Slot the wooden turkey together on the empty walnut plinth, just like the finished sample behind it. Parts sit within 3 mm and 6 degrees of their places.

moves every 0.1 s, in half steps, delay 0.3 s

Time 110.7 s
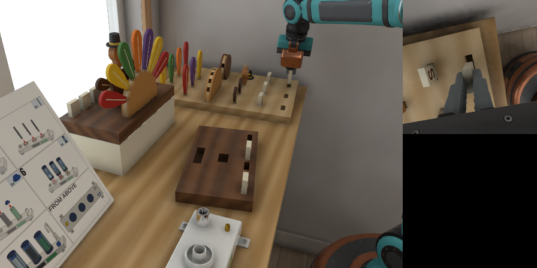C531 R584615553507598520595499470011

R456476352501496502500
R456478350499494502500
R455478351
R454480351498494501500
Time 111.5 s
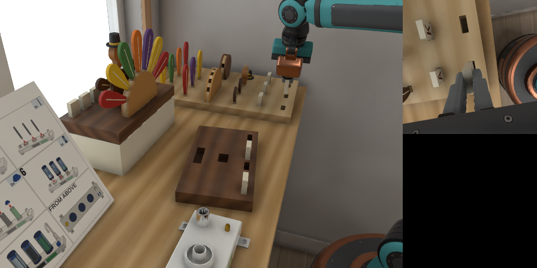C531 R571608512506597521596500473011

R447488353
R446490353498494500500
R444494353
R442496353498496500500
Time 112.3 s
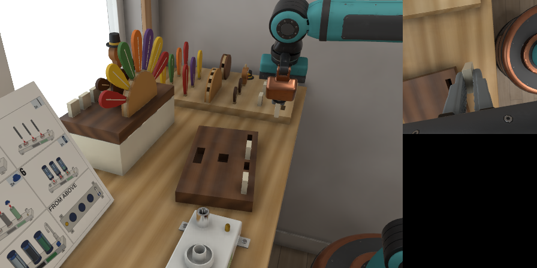C531 R554604466505597522598499478011

R432520361498496500500
R430528365498496500500
R432538379
R440544395
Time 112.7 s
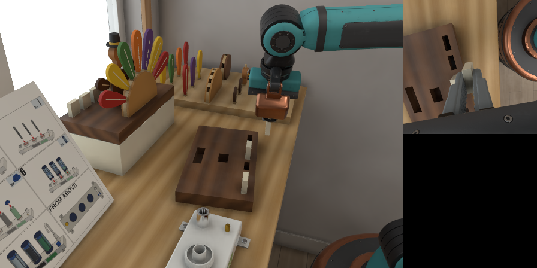C531 R545605444505598521598499481011

R456544427
R474540456
R489526482
hold
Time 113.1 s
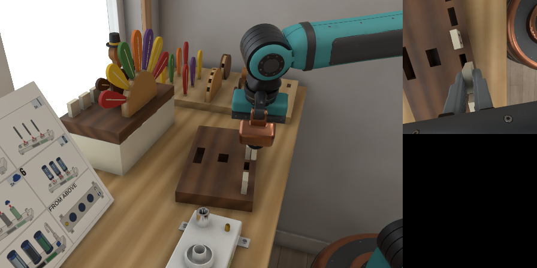C531 R534610424505598521598499482011

hold
R500500500
hold
hold
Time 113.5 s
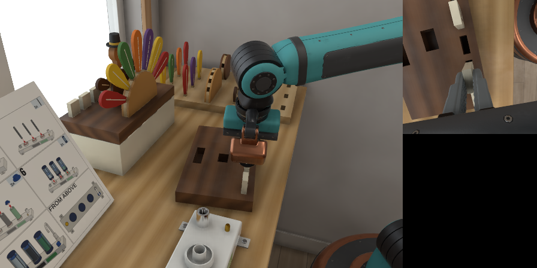C531 R530616418504598521598499482011

hold
hold
R503498504
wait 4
R502500500
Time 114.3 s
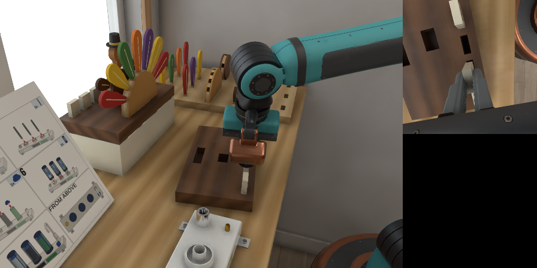C531 R530616419504598520598499482011

R502502500502500502500
R502506498
R502510500
R502512500
R502514500
R502512500
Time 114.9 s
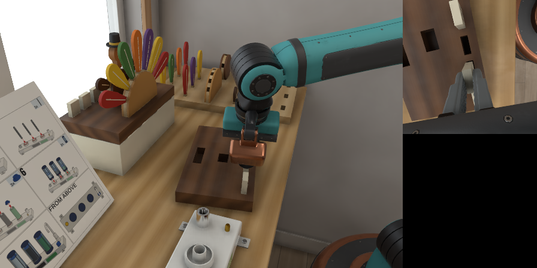C531 R530617419504598521598500482011

R504512499
R502512500
R502512500
R502512500
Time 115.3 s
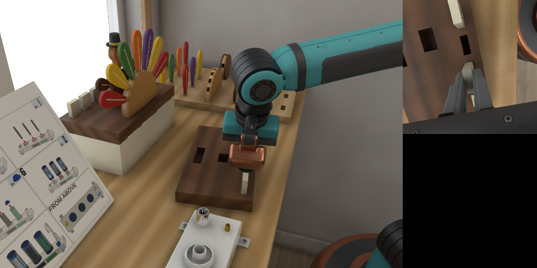C531 R530619419504598521598500482011

R502512502
R502512502
R502512502
R502510500
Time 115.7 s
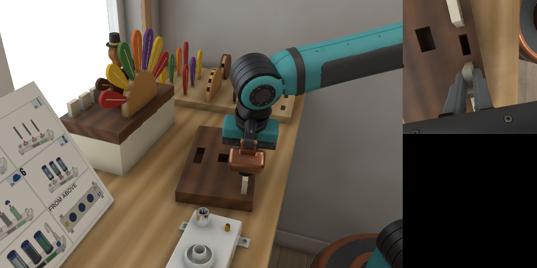C531 R530621419504598521598500482011

R502506500
hold
hold
hold
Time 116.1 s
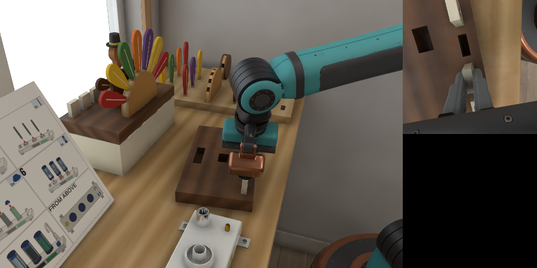C531 R530623419504598521598500482011

R502498500500500500513
hold
hold
hold
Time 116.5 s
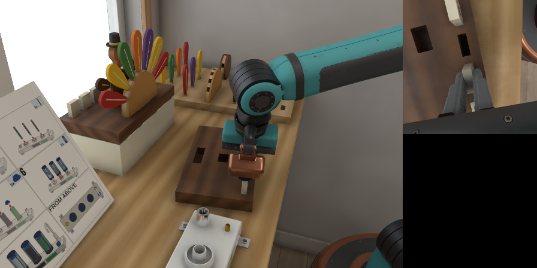C531 R530624419504598521598500482014

R502496502
R502484502
R502470502
R502452502
R505442505
R509442525498500500500
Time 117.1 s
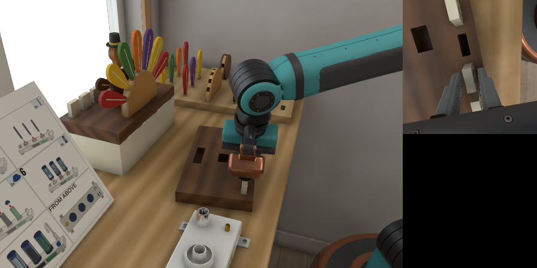C531 R530624419504598521598500482024

R515450552498500500504
R522464588496502501500
R529474617494504503500
R532486634492506503500
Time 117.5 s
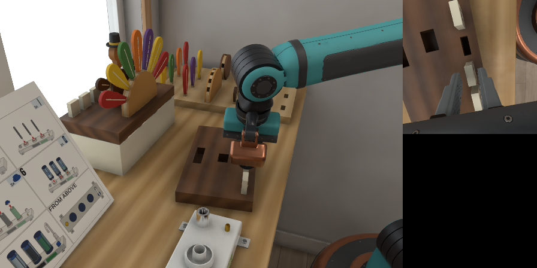C531 R530616419504598521598500482024

R535492644493506503500
R537498646492506502500
R536502648492506502500
R537504646490506502500
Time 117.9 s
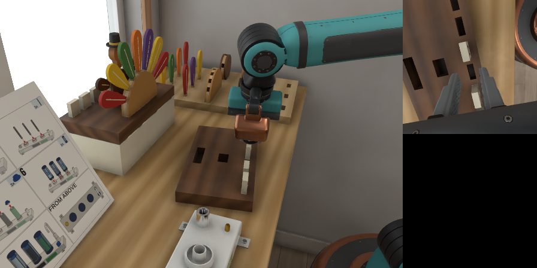C531 R534611435503598518598500481028

R537506648491506504500
R536506648493506504500
R537508647493506504500
R536508648492508502500
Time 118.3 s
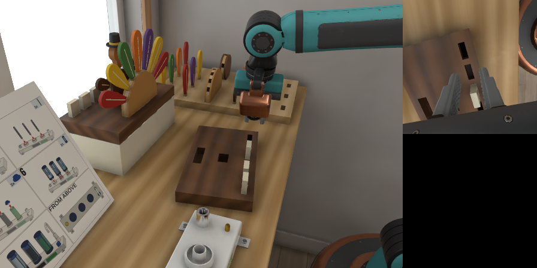C531 R539612458503599512597500478028

R535510648492508502500
R535512648492508502500
R536514646492506502500
R534514638494506500500
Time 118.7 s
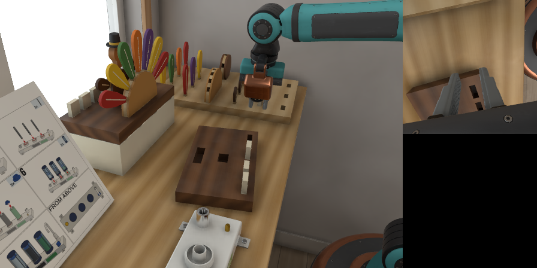C531 R545613481501600507597501474028

R531516626494504500500
R526518599
R520516569
R511510536
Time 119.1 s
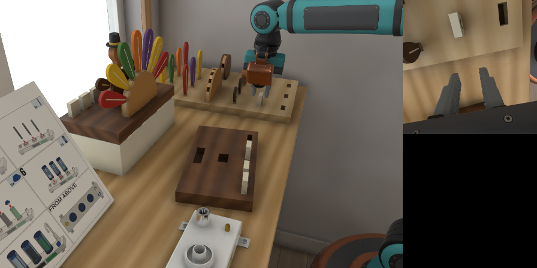C531 R550615504500600502596501471028

R505504515
hold
hold
hold
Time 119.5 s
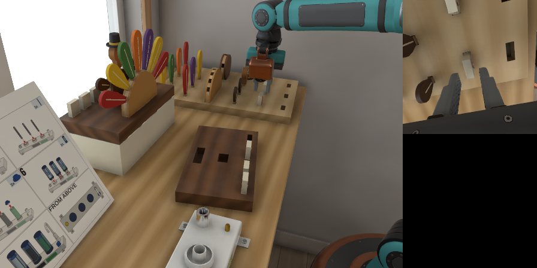C531 R553618518500600500595500470028

hold
hold
hold
R501498497
R501498496
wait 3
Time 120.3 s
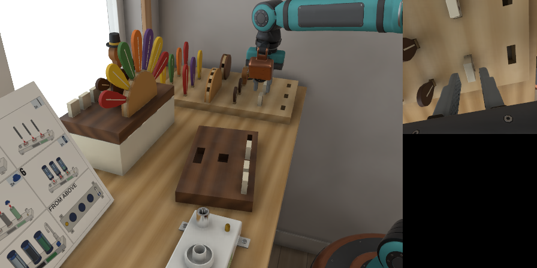C531 R553618518500600500595500470028

hold
R502512499
R502526499
R502540499502500499500
R501542497
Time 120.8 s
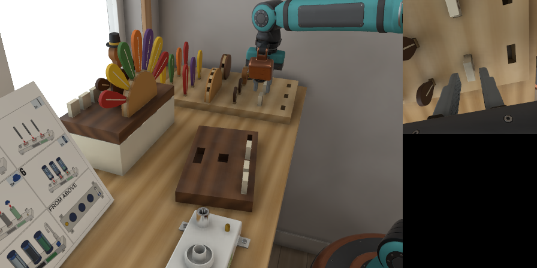C531 R553618518500600500595500470028

R501530497
hold
hold
R502498499500500500472
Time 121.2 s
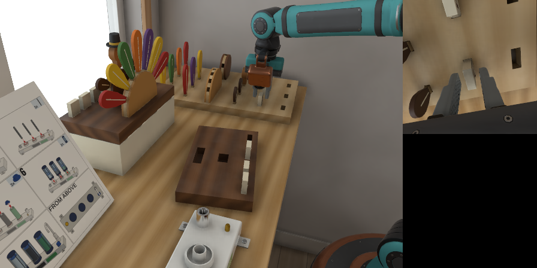C531 R553624518501600501595500470028

hold
hold
R501498497
R501496497
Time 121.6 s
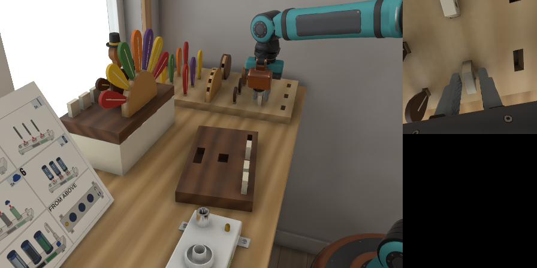C531 R553626518501600501595500470014

R501486497
R501470497
R501450496
R499436490
R494430466
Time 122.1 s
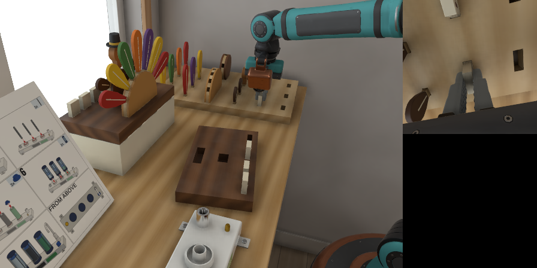C531 R553625518501600501595500470011

R487432439
R480440405500498500500
R475448380501496502500
R470456365500494500500
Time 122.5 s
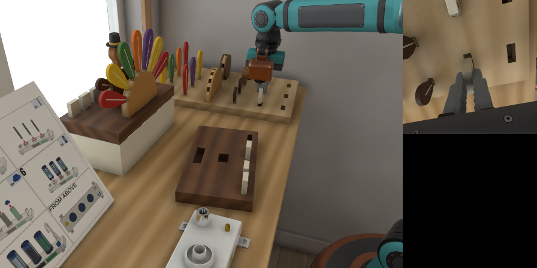C531 R553617517501600501595500470011

R469460359498494501500
R468460357498494501500
R469460357498494501500
R470456357498494501500
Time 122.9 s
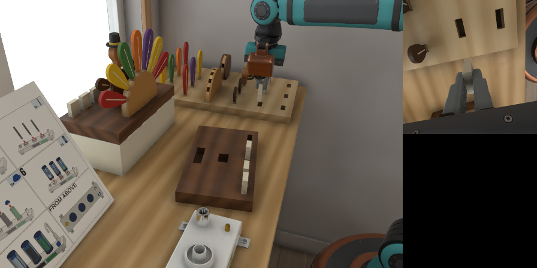C531 R549608500501600501596500471011

R470454359498494501500
R469450359499494502500
R468452360498494500500
R467456360498494500500
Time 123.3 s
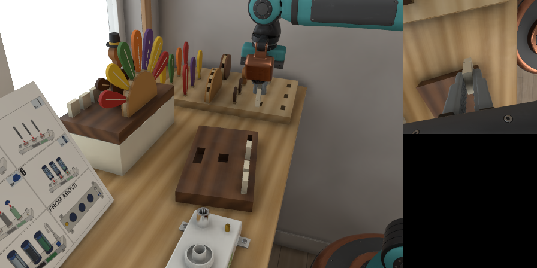C531 R544602478501600501597499474011

R468466359498494500500
R469484367498494500500
R473508379496494501500
R479544400496494501500
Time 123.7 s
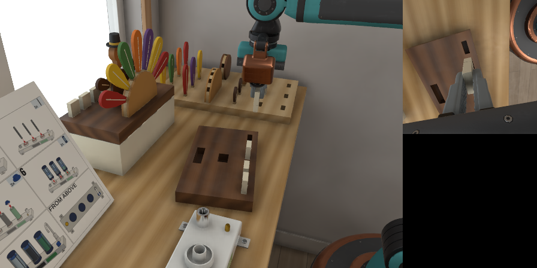C531 R539595456501600501597500477011

R484576420
R489600445498496500500
R493608465
R497592482
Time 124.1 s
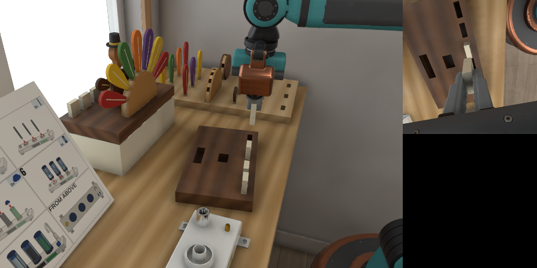C531 R534595437501600501598500481011

R501568492
R502538498
hold
hold
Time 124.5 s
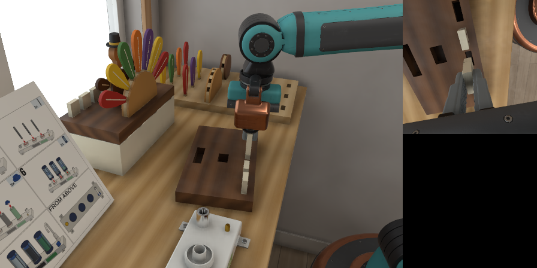C531 R532611429501600500598499482011

hold
hold
hold
hold
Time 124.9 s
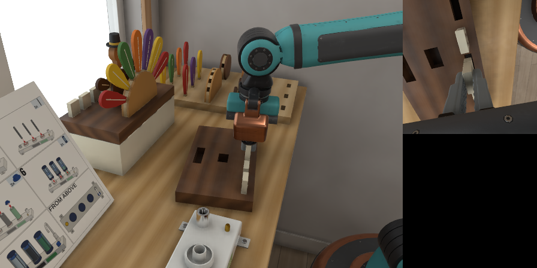C531 R532616429500600500598500482011

R502498502
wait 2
R504500501
R504504501500500502500
R504508501
R502510502
R502510500
R502512500
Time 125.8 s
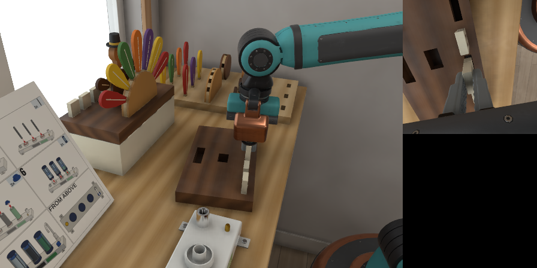C531 R532617430500600500598500482011

R502512500
R502514500
R502512500
R502514500
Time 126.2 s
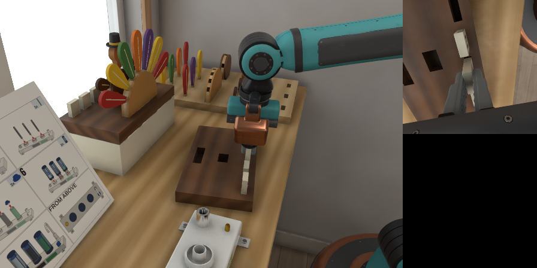C531 R532619430500600500598500482011

R502512500
R502514500
R502512500
R502512500
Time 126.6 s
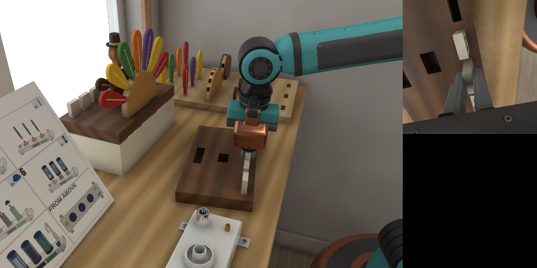C531 R532621430500600500598500482011

R502510500
hold
hold
hold
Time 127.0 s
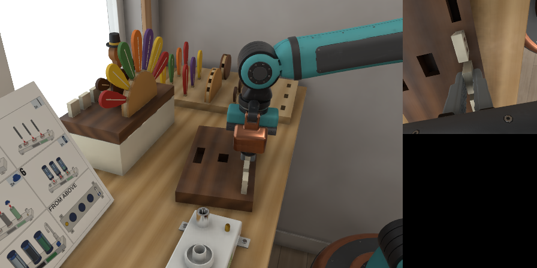C531 R532623430500600500598500482011

hold
R502498500500500500513
hold
hold
hold
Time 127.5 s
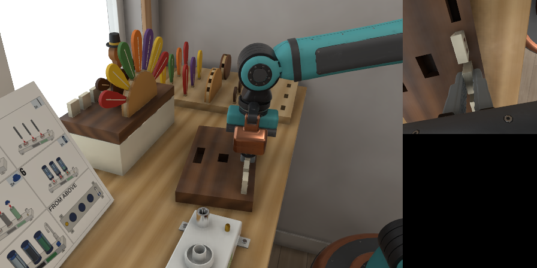C531 R532624429500600500598500482011

R502492502
R502478502
R502462502
R502446502
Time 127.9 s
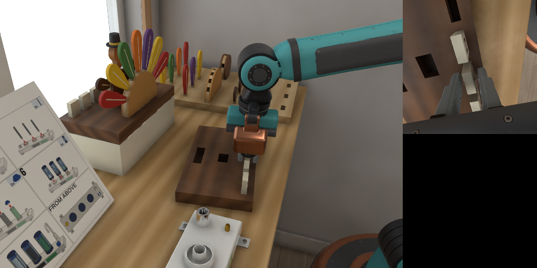C531 R532624429500600500598500482024

R504442513
R510448535
R518460566500500500504
R528474601500502500500
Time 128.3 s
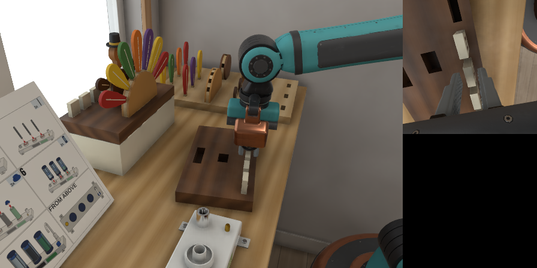C531 R532619430500600500598500482024

R534484624500504500500
R537492640
R539498645502506500500
R539502647502506500500
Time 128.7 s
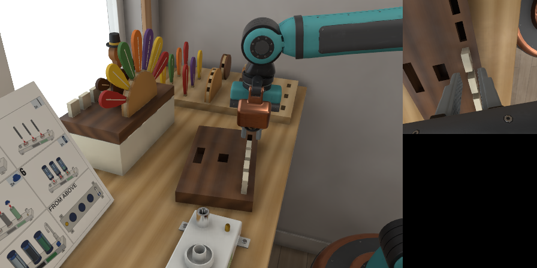C531 R535613440500600500598500482024

R540504649502506500500
R539506649502506500500
R541506649502506500500
R540508649502506500500
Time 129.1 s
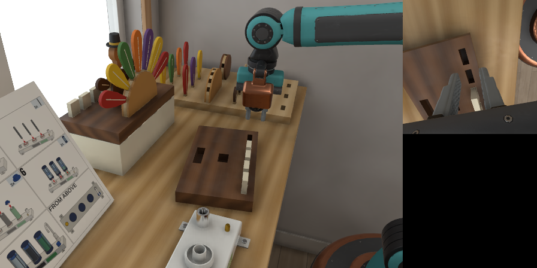C531 R541612463500600499598500479028

R540508647502506500500
R540508647502506500500
R541508646504506499500
R541506649504506499500
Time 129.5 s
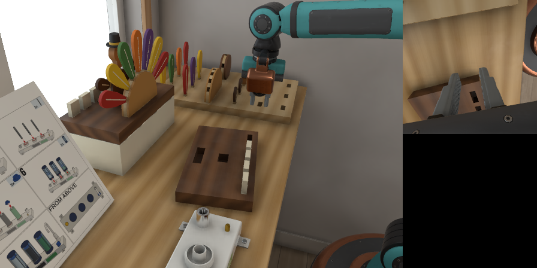C531 R546614486499600499597500476028

R540506649504506499500
R539506649502506499500
R537508643502506499500
R536508635
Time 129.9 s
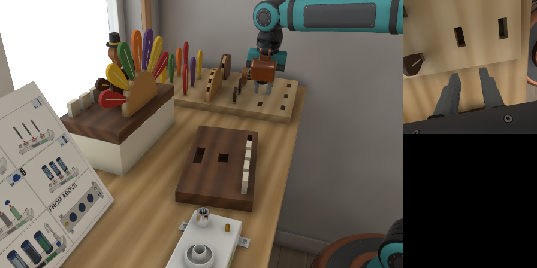C531 R553615509500600500596500473028

R532510614
R524510585
R516510552
R508504525
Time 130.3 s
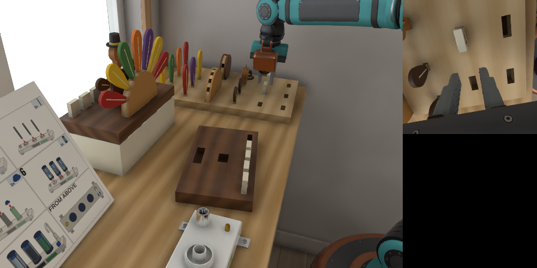C531 R558616532499600500595500470028

hold
R503498501
hold
hold
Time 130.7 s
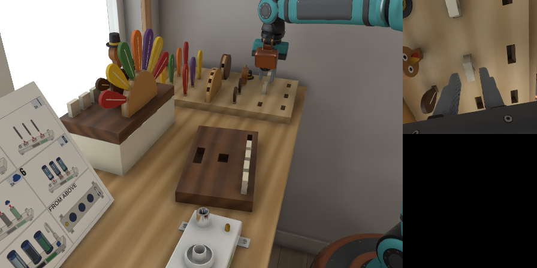C531 R561618541500600500595500470028

hold
hold
R499496496
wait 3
R501498497
hold
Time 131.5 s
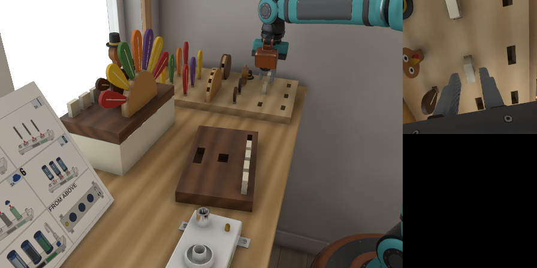C531 R560618541500600500595500470028

hold
R501512497
R501526497
R501540497
R501542497
R501530497501502497500
R501516497
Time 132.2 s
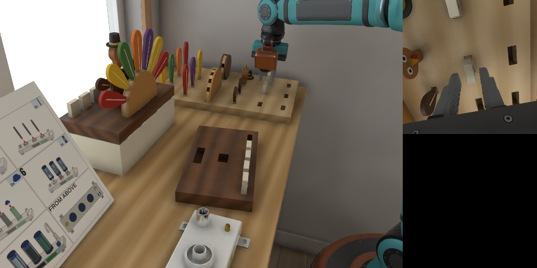C531 R560620541500600500595500470028

hold
R501498497500500500472
hold
hold
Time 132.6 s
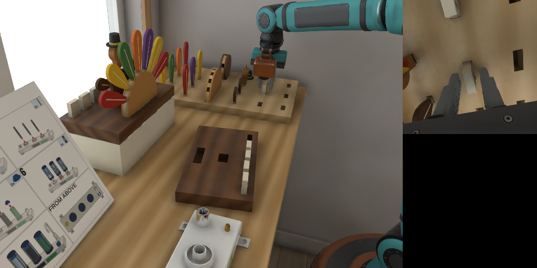C531 R560626541501600501595500469028

R501498497
R501496497
R501486497
R501472497
R501454496
